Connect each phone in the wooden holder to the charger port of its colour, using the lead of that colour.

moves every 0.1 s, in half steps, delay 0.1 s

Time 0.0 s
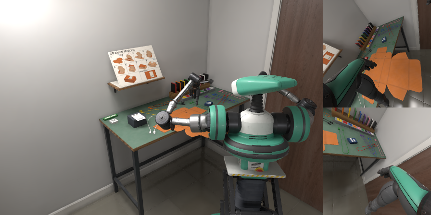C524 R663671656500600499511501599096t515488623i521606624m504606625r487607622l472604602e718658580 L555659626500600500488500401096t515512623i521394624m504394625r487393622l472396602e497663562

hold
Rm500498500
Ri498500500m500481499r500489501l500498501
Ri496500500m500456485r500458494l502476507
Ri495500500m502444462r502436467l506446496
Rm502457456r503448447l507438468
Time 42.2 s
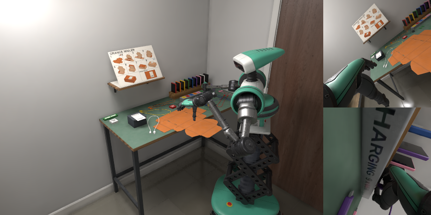C524 R618717840574538555442496581003t516535606i520561608m506545563r489543556l478542551e651674734 L533658572483596522560527424096t515512623i521394624m504394625r487393622l472396602e600678507

R500504497496500505500t505525482
R498504499496500505500t505526481i505475482r500501499
R497506498498500503500t504524483
R497508498498500503500t504523484
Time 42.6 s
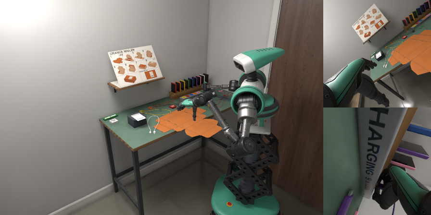C524 R618717839573541554442496582001t517537605i518561608m506545563r490543556l478542551e652674734 L533658572483596522560527424096t515512623i521394624m504394625r487393622l472396602e600678507

hold
R497508498
hold
hold
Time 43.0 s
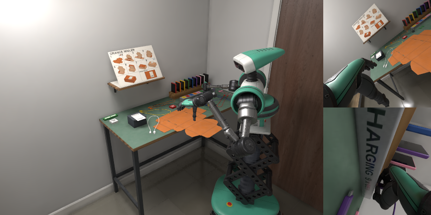C524 R618717839573542554443496582001t516538604i518562608m506545563r490543556l478542551e652674734 L533658572483596522560527424096t515512623i521394624m504394625r487393622l472396602e600678507

hold
hold
hold
Rt503512494i503485492
R497506500t501500500i500499500
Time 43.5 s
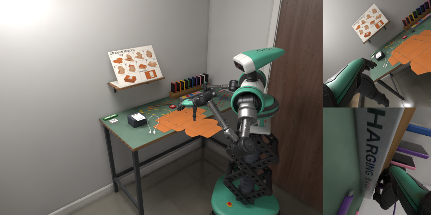C524 R618717839573542554442496582001t516538604i518562608m506545563r490543556l478542551e652674734 L533658572483596522560527425096t515512623i521394624m504394625r487393622l472396602e600678507

R498504499t500499500i499500500
Rt500499500i499502500
R502502501t501498500i500502499
R502498501t501498500i500502500
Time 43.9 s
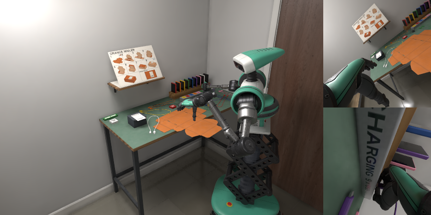C524 R617718839573542554442496582004t515535605i518564609m506545563r490543556l478542551e652674734 L533658572483596522560527425096t515512623i521394624m504394625r487393622l472396602e600678507

Rt500496501i499504500
Rt500497500
Ri500501500m500500501r500499501l500500501
hold
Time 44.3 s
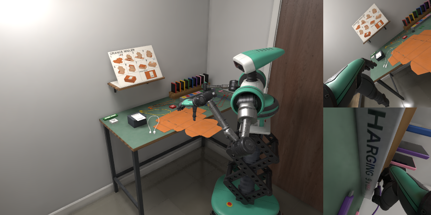C524 R617717839573542554442496582009t516532605i517567609m506545563r490543556l478542551e652674734 L533658573483596522560527424096t515512623i521394624m504394625r487393622l472396602e600678507

hold
Rt500499500i500499499m500499503r500500502l501498502
Rt501498501m500500506r500499504l500499503
R494492495t500493501i499504499m500500506r500499503l501498505
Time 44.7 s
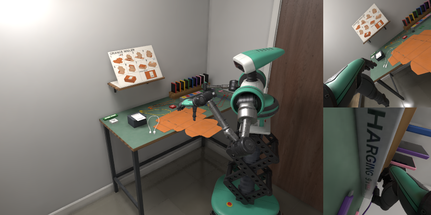C524 R617717839573542554442496582009t516531605i517566608m506544565r490542558l478541553e652674734 L533658573483596522560527424096t515512623i521394624m504394625r487393622l472396602e600678507

R487482488t500492501i499505500m500500506r500497504l500500503
R481464476499500502500m500499505r500498504
R478446463499500504500i500502500l500500502
R482442461498504516500
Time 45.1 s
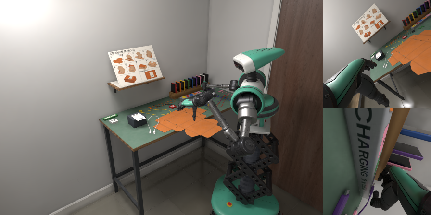C524 R614712836572543554442496581019t516523606i517571608m506544573r490539563l478541556e656673735 L533658573483596522560527424096t515512623i521394624m504394625r487393622l472396602e600678507

R490452470494510531500m500500501r500500502
R498466483492516544500l501500501
R505478494492520551500r500501502
R508486499489520554500
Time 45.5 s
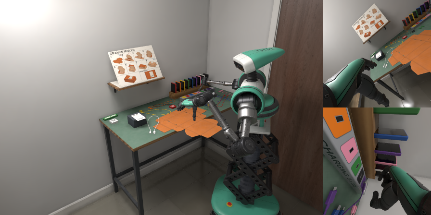C524 R612704830563562546451486586019t516523606i517571608m506543574r490539565l478540558e662671736 L533658572483596522560527424096t515512623i521394624m504394625r487393622l472396602e600678507

R514486501490520557500l500499501e532488507
R519486502490522557500e536488505
R523486502491524556500e535490504
R526488505490526553500
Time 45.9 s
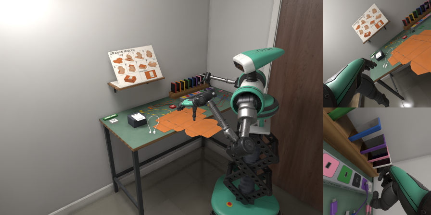C524 R614702830538586533473477594019t516523606i517571608m506543574r490540566l478539559e670669737 L533658573483596522560527424096t515512623i521394624m504394625r487393622l472396602e600678507

R528488506490528553500
R531490506490528553500
R536490505490530553500
R541492506490532553500
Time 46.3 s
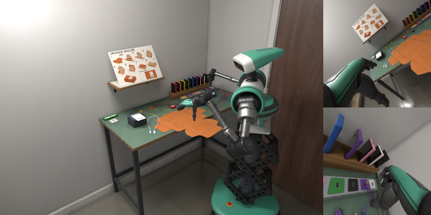C524 R619700830507597522502478598019t516523606i517571608m506543574r490540566l478539559e677669736 L533658573483596522560527424096t515512623i521394624m504394625r487393622l472396602e600678507

R546494505490532550500
R548500506490532547500
R544504508492532544500
R530518513494526535500
